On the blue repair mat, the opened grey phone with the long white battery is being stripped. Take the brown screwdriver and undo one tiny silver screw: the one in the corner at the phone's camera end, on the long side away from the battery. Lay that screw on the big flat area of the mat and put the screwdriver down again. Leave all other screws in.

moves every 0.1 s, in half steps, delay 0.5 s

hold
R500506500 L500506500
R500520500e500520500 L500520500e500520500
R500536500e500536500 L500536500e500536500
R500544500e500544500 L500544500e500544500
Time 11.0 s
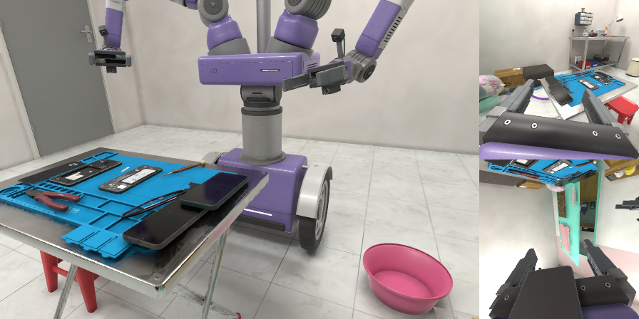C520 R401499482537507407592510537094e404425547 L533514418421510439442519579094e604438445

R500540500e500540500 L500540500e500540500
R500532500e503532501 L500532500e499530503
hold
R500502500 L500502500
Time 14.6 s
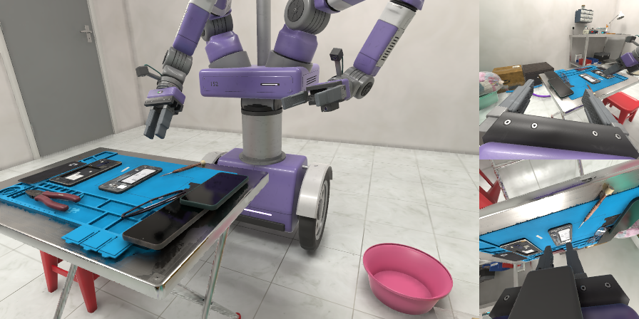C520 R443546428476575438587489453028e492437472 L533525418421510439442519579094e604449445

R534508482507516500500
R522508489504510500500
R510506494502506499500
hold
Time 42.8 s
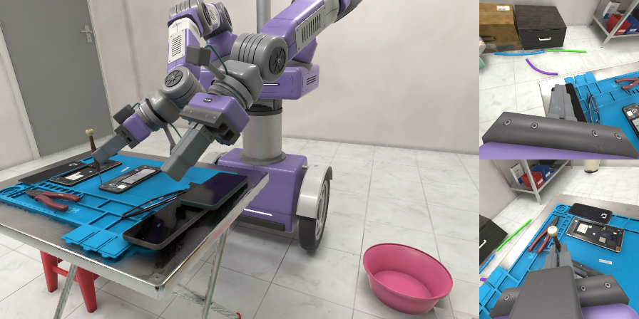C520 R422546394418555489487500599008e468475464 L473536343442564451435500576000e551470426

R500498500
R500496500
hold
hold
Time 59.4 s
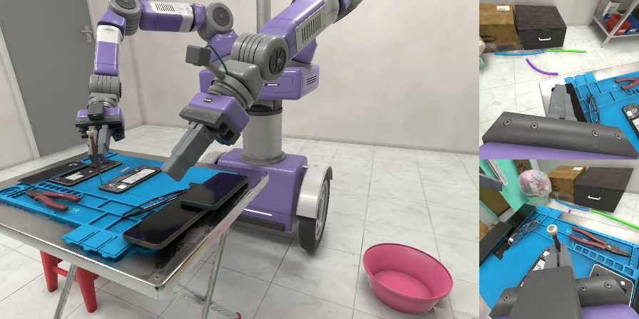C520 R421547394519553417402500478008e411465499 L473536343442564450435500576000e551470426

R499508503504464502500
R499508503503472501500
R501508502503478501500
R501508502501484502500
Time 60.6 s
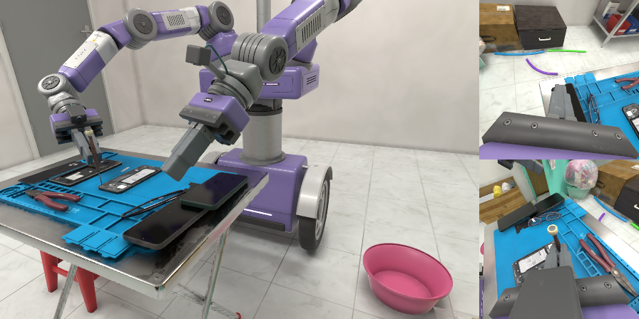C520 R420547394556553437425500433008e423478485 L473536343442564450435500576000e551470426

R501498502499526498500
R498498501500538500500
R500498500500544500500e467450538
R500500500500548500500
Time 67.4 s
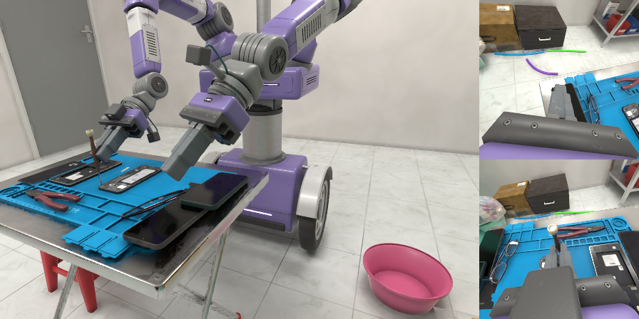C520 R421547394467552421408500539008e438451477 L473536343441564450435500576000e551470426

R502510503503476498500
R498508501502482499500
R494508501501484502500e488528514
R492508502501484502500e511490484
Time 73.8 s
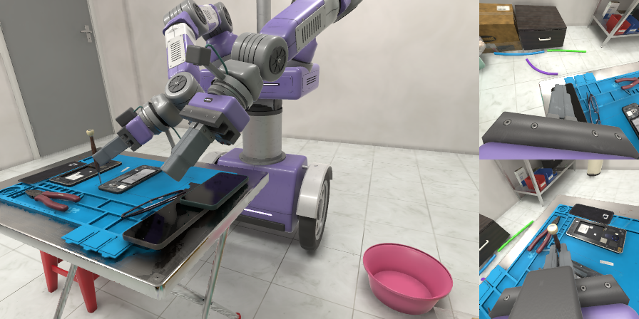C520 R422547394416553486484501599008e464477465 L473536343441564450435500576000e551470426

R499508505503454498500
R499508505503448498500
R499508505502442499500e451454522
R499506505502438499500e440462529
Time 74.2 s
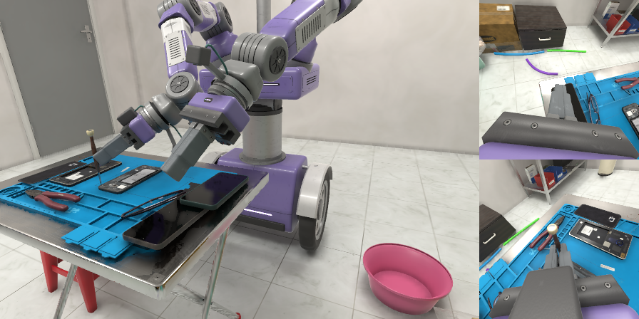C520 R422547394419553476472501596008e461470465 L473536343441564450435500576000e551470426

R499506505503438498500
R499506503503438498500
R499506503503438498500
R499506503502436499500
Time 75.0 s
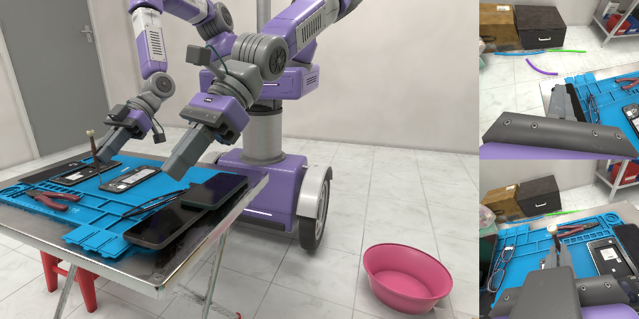C520 R421547395462553424411500545008e440452475 L473536343441564451435500576000e551470426

R501508502502472499500e446572565
R505508501502474499500e454590567
R504508500503472501500
R497506502503472501500
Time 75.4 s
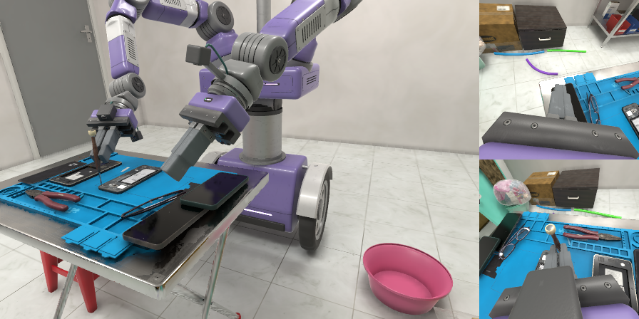C520 R421547395498553415400500502008e420457489 L473536343442564450435500576000e551470426

R489506504500472500500
R490506503500470500500
R496506500500466500500
R498506501501462502500
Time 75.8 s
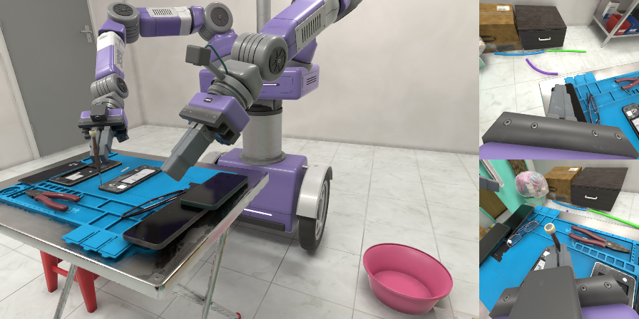C520 R422547395516553417402500481007e408471503 L473536343441564450435500576000e551470426

R498506501501464502500
R500506500500470500500
R500504500500478500500
R502504499501484502500
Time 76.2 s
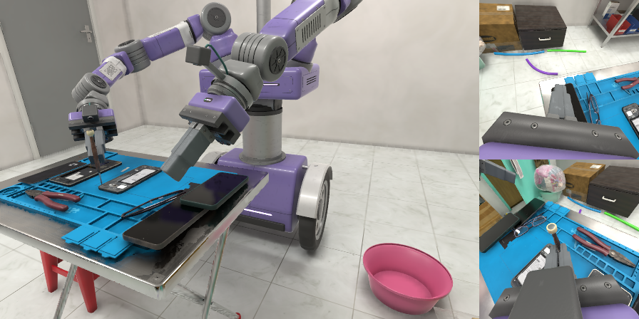C520 R420547395534553422408500460007e408496513 L473536343441564451435500576000e551470426

hold
hold
hold
R500498500502498499500
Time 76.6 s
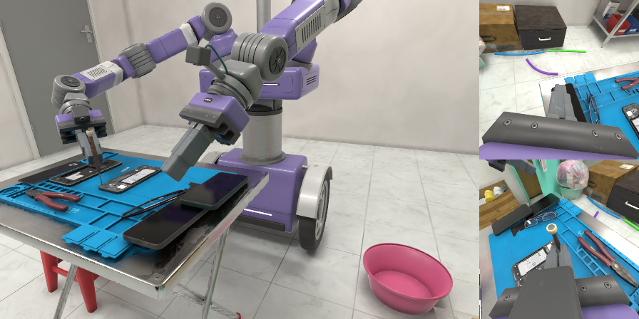C520 R420547395552553432421500439007e414500504 L473536343442564450435500576000e551470426

R498492501502500499500
R499492498500506500500
R501496497500512500500
R502500496500524500500
R501498497500536500500
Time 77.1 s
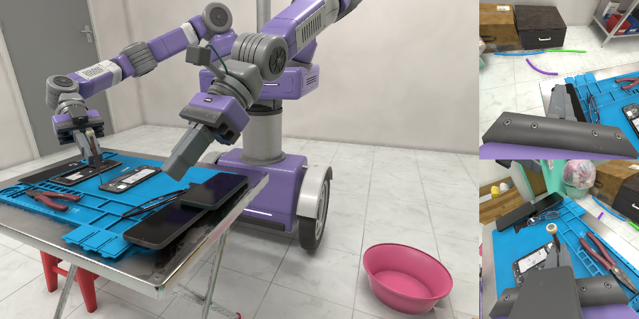C520 R420547395555553435424500435007e417499500 L473536343442564450435500576000e551470426

R501498502498542501500
R501498502498542501500e466462537
R504500500499540498500
R506500499501532497500
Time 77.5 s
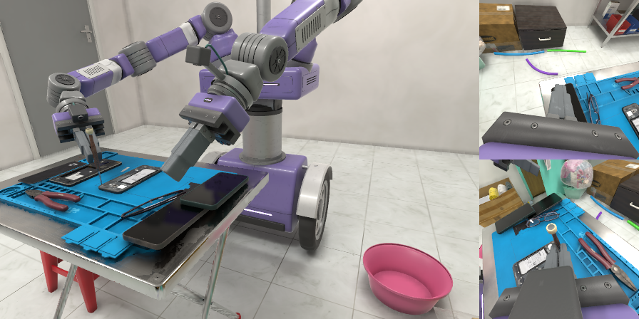C520 R420546395552553434421501438007e415499502 L473536343442564451435500576000e551470426

R509502499501520497500
R507504500501516497500
R498500501500518500500
R488492500499520503500
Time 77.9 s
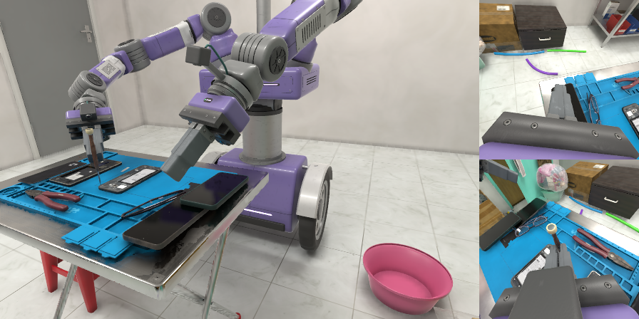C520 R420546394530554421407499464007e407494513 L473536343441564451435500576000e551470426

R489496502501518502500
R494502501500518500500
R500502500500518500500
R502500499500518500500
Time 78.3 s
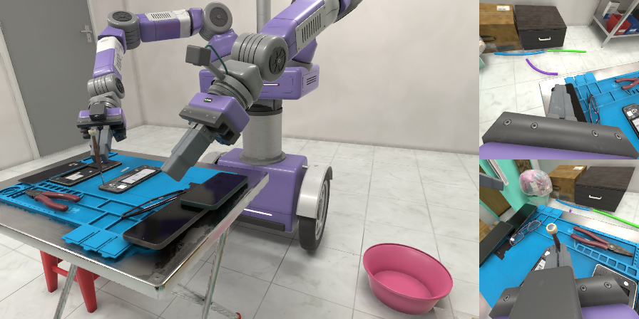C520 R423547394517553417402501481007e407473504 L473536343442564450435500576000e551470426

R502500499502530499500
R502502499502546499500
R502500499501556502500
R500502500501562502500
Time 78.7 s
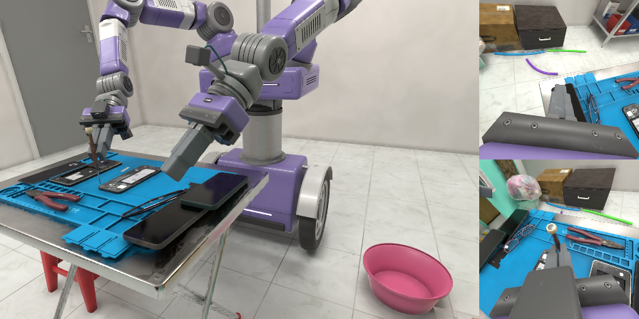C520 R421546394505553415400501494007e415459494 L473536343442564450435500576000e551470426

R501502502501566502500
R503502498501570502500e590516449
R503502498500574500500
R504504500500576500500e572548464
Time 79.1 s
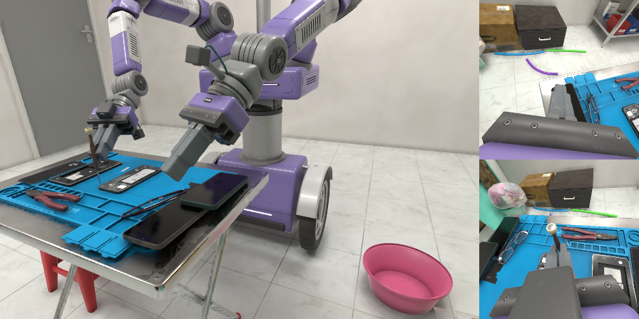C520 R421546394486553416401501517007e426453485 L473536343442564450435500576000e551470426

R508504498502570499500
R507508500502564499500
R504506500499554498500
R503504501499542498500
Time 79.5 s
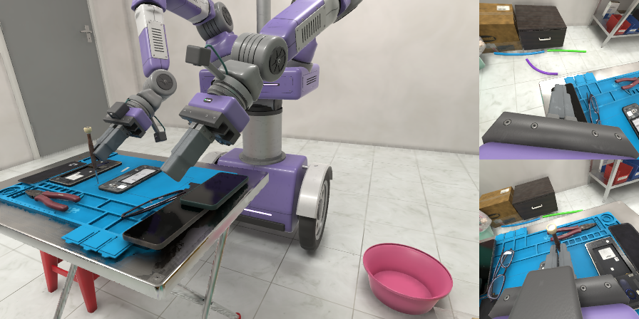C520 R421546394448552432421500561007e445451473 L473536343442564450435500576000e551470426

R500502500500528500500
R500502500500516500500
hold
R500500500500502500500
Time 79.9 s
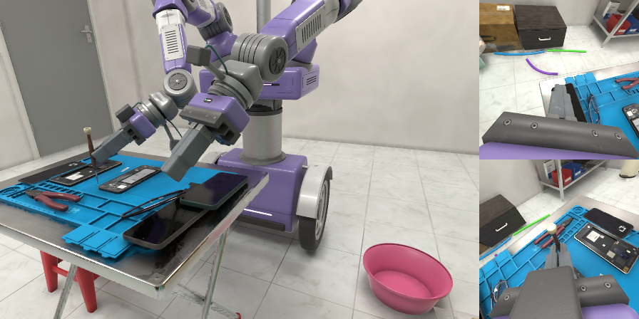C520 R421546394421553468462500592007e458464466 L473536343442564450435500576000e551470426

R500502500
R502504499
hold
R500502500
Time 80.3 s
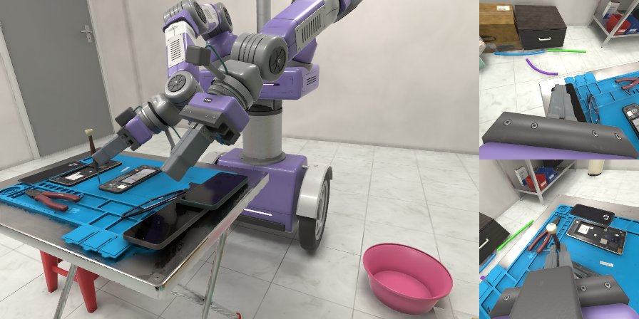C520 R422547394416553487484500599007e465476465 L473536343442564451435500576000e551470426

hold
hold
R500500500
R500496500
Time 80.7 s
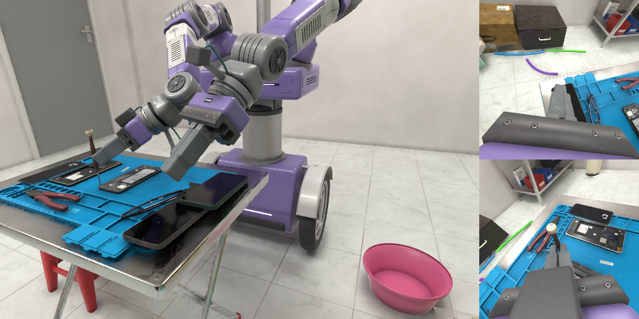C520 R422547394416553488485500599007e465477465 L473536343442564451435500576000e551470426

R502496499
R502498499
hold
R502502499
hold
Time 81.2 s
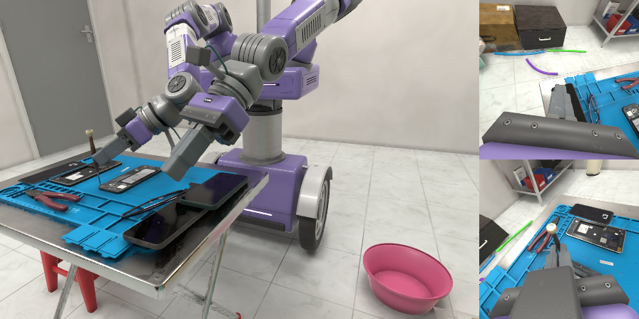C520 R422547394416553487485500599007e465477465 L473536343442564451435500576000e551470426

R500504500
hold
hold
R500498500
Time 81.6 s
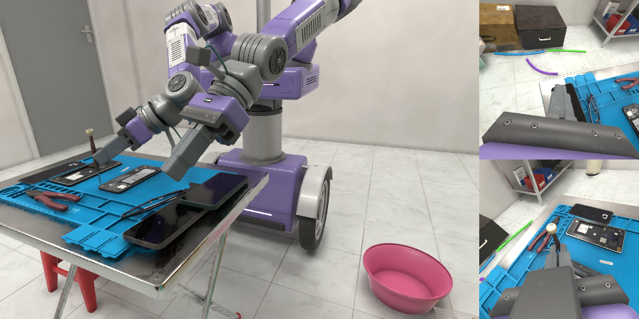C520 R422547394416553488485500599007e465477465 L473536343442564451435500576000e551470426

R500496500
hold
hold
hold
R500502500
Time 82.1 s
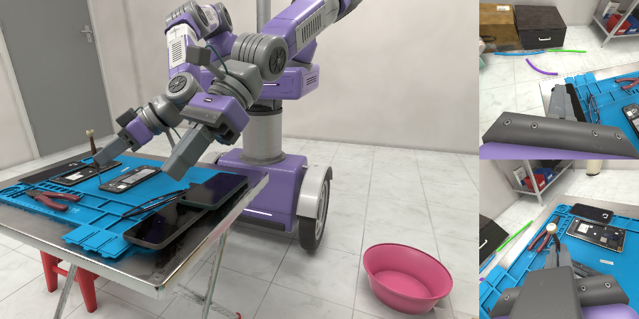C520 R422547394416553487485500599007e466477465 L473536343442564450435500576000e551470426

hold
R500504500
hold
hold
R500498500
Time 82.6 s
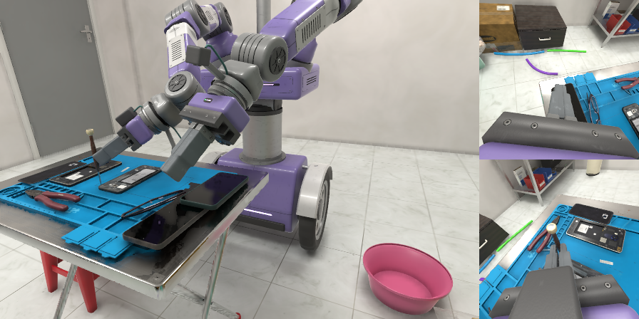C520 R422547394416553488485500599007e465477465 L473536343442564451435500576000e551470426

R500496500
R502496499
hold
hold
R501502502
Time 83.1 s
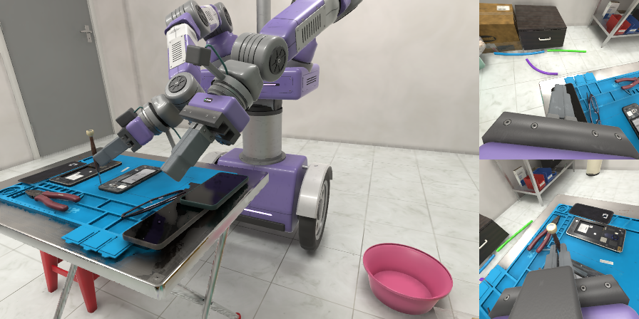C520 R422547394416553487485500599007e466477465 L473536343442564451435500576000e551470426

R501504502
R500504500
hold
hold
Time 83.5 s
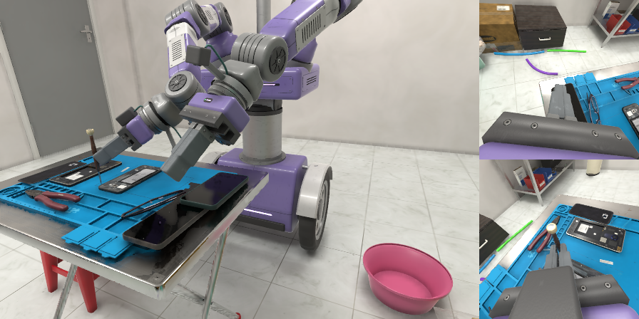C520 R423547394416553487485500599007e465477465 L473536343442564451435500576000e551470426

hold
hold
R498506501501500497500
R498508501501500495500
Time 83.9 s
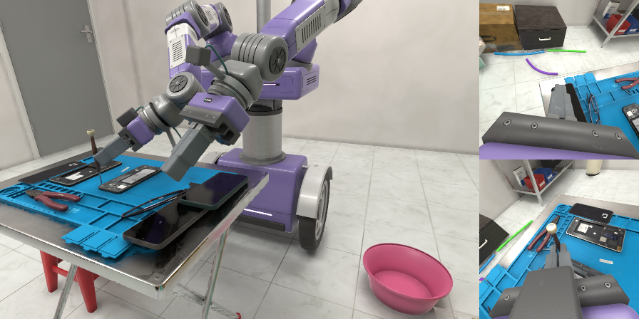C520 R423547394416553488485500599007e466477465 L473536343442564451435500576000e551470426

R498508501500496496500
R498508501501492497500
R499508503501484497500
R499508503501478497500
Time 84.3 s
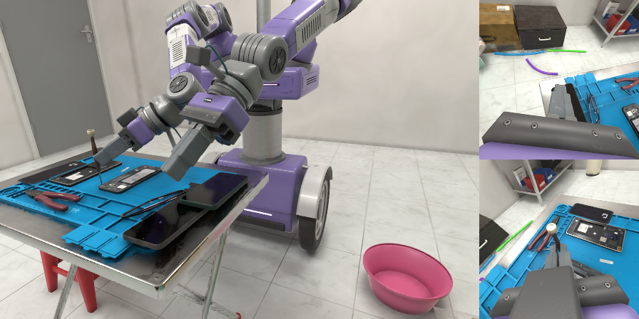C520 R423547394416553488485500599007e466477465 L473536343442564450435500576000e551470426

R498508504501470497500
R498508504501462497500
R499508505501454497500
R499508505501448497500
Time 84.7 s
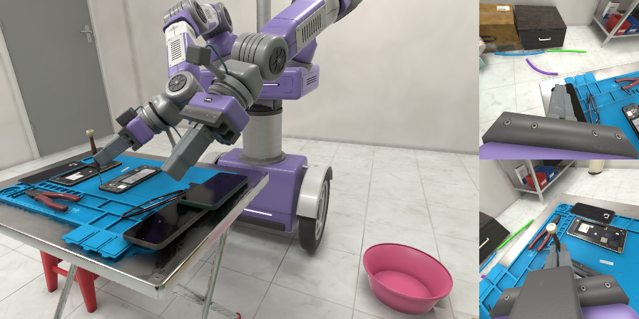C520 R422547394417554485482500598007e464475465 L473536343441564450435500576000e551470426

R497508507503444498500
R497508507503440498500
R497508507503438498500
R499508505503436498500e415486541
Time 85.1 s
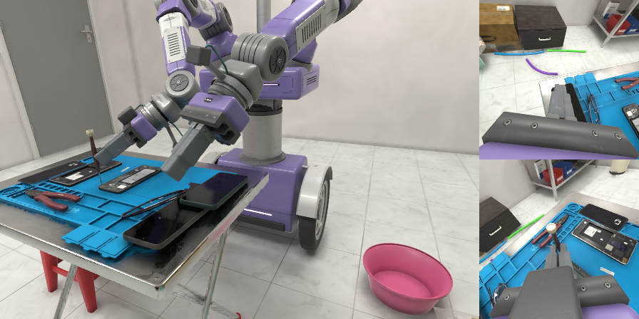C520 R422547394423554467461500592007e458463466 L473536343441564450436500576000e551470426

R498508504503436498500
R498508504501436497500
R498510504501436497500
R499510503503438498500e395548581
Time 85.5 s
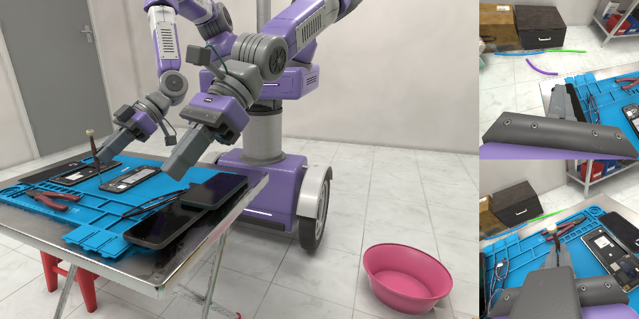C520 R422547395442554439427500569007e450453471 L473536343441564451436500576000e551470426

R498510504504450500500e406562581
R496508505503464501500e427568573
R500508504502470499500
R502510503502470499500
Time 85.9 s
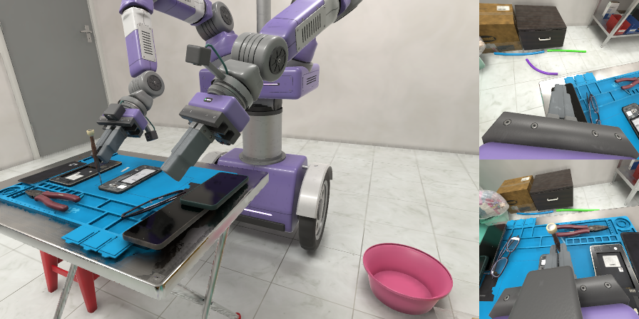C520 R422547395476554419404500528007e431452481 L473536343441564451436500576000e551470426

R498508501503470501500e467632573
R489508502503470501500e491634559
R488508503500468500500e510606529
R490506503500464500500
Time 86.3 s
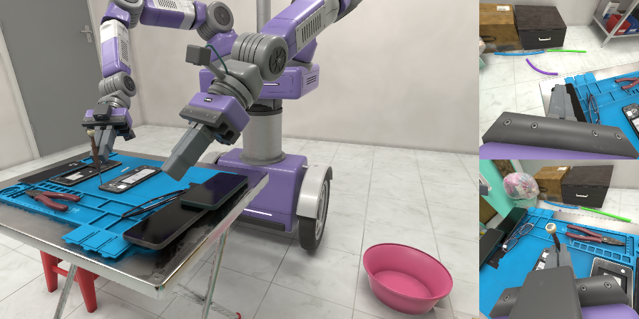C520 R421547395507554416400500492007e413462497 L473536343441564450435500576000e551470426

R494506501501462502500
R497506499501462502500
R497506499500468500500
R498506501500476500500
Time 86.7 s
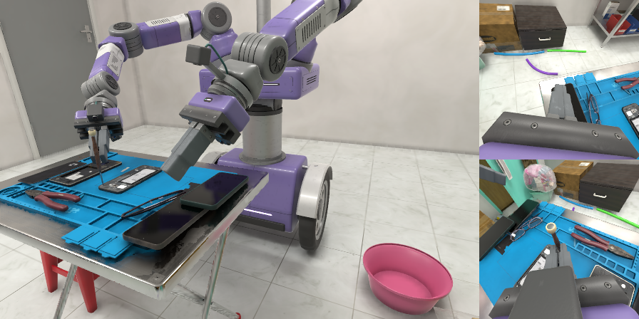C520 R421547395525555420404500470007e406487511 L473536343442564450435500576000e551470426

R500506500501484502500
R500506500501492502500
R500506500501496502500
hold
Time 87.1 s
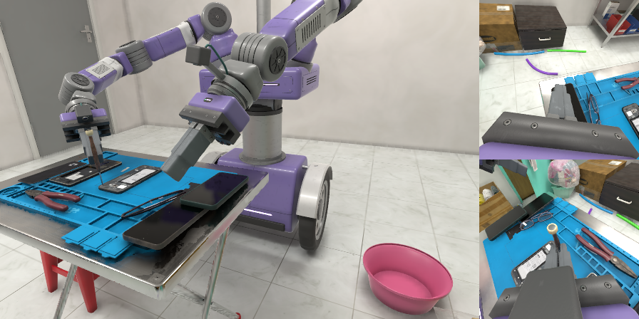C520 R420548395543555428414501449007e411497507 L473536343442564450435500576000e551470426

hold
R500500500
R498494501
R498488501
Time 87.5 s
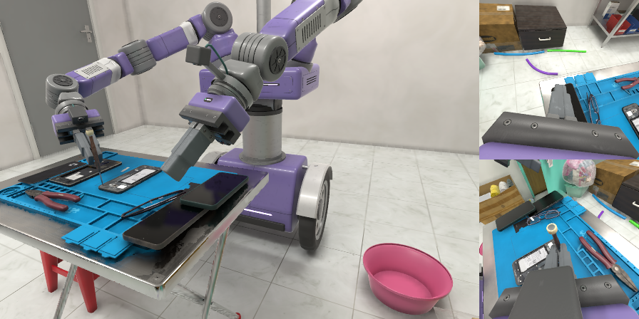C520 R420548395554554436424500435007e416497500 L473536343442564450435500576000e551470426

R499484498502502499500
R505480497508510493500
R511478498517520485500
R519484500528532476500
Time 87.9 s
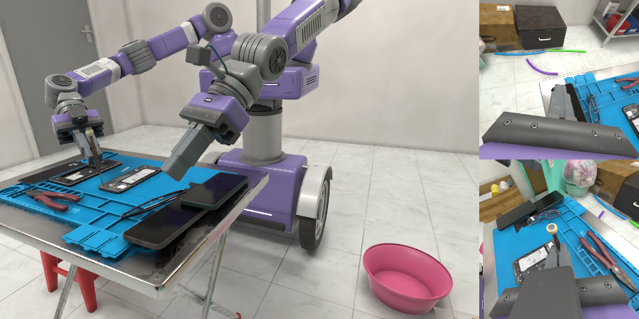C520 R420548395555555437424500435007e416497499 L473536343442564450435500576000e551470426

R525490499537544469500
R527496498541550464500
R525502499540554462500
R525504499539556463500e491458496
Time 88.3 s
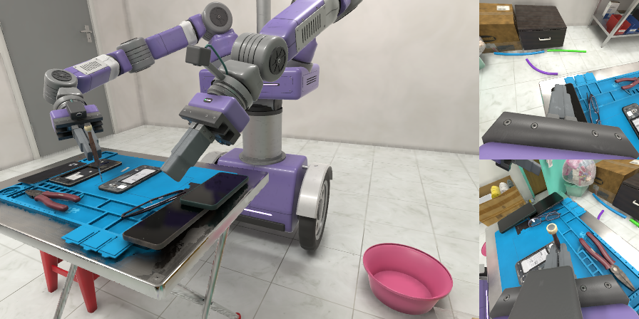C520 R420544395554555436422504437007e414495501 L473536343442564451435500576000e551470426

R525506499537556464500
R526506501534556463500
R524508502532558464500
R523508503531560465500
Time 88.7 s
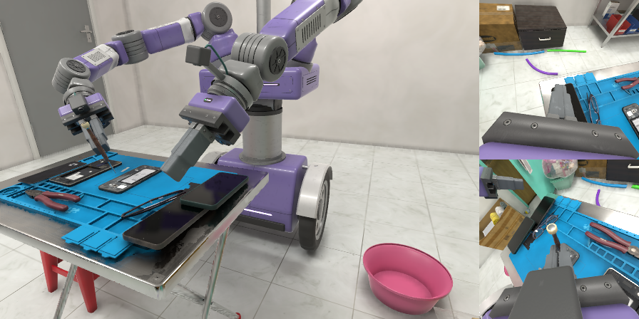C520 R425542395547561436412534468007e410488504 L473536343441564451435500576000e551470426

R522508501530560464500
R522510501528562465500
R521510504526562466500
R521508504523564465500
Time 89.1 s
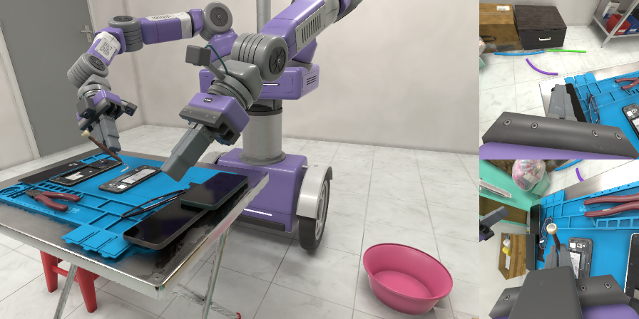C520 R431543394537566435422560516007e409477502 L473536343442564451435500576000e551470426

R519508505521564464500
R519510505517564466500
R519510505517566466500
R520510507516566467500
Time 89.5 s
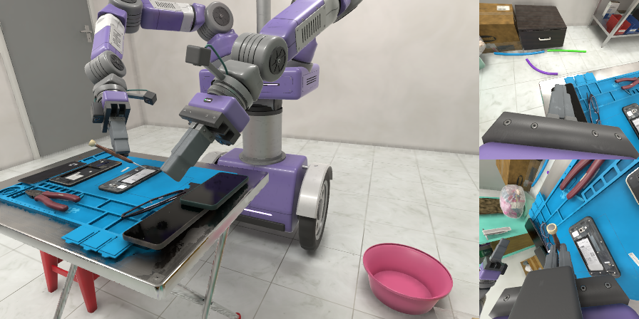C520 R436546395527572436457568559007e414462495 L473536343442564450435500576000e551470426

R520508507514566469500
R521508508511568468500
R521510508509568469500
R521512508506568471500
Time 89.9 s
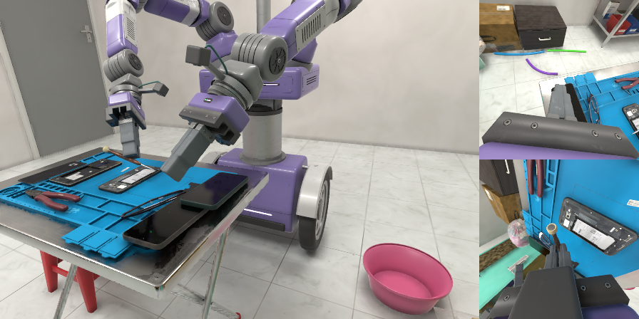C520 R440547396516576437508563578007e425450486 L473536343442564450435500576000e551470426

R522512510503568470500
R522510510502568468500
R522512510500568469500
R524514509499570470500e548500483
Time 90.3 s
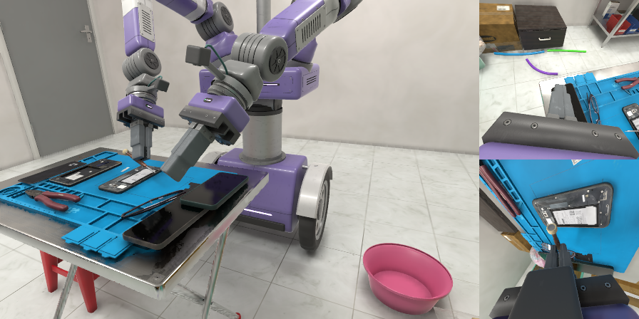C520 R444549397504580440559546566007e439443479 L473536343442564450435500576000e551470426

R523518512497568472500e542506484
R521518511496558477500
R516520507494544482500
R512520505496530489500
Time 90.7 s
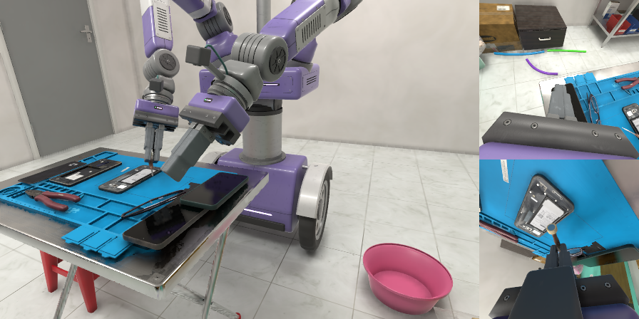C520 R448551399494582443590530533007e449441474 L473536343442564451435500576000e551470426

R507520503498518492500
R504510500
R500504500
R500500500500500500500
